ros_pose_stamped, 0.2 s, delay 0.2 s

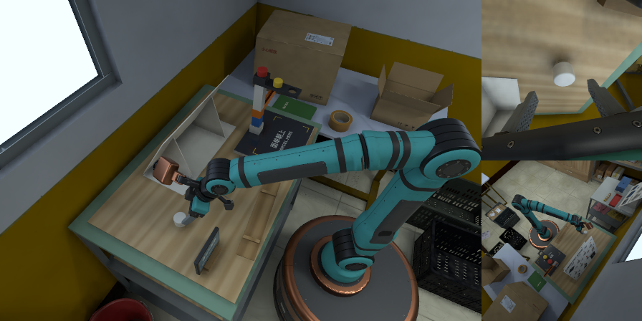R 632 246 103, 46 20 -87, -40 92 0, 78. Base. Camera 297 618 959, 25 -58 -78, -90 -43 4
pose: {position: {x: 0.6323, y: 0.2455, z: 0.1032}, orientation: {x: -0.196, y: 0.946, z: 0.052, w: 0.253}}
gripper: {position: 0.0782}
base: {forward: 0.0000, left: 0.0000, turn_left: 0.000}

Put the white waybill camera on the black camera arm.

pose: {position: {x: 0.6372, y: 0.2539, z: 0.0943}, orientation: {x: -0.198, y: 0.945, z: 0.056, w: 0.254}}
base: {forward: 0.0002, left: 0.0002, turn_left: 0.000}
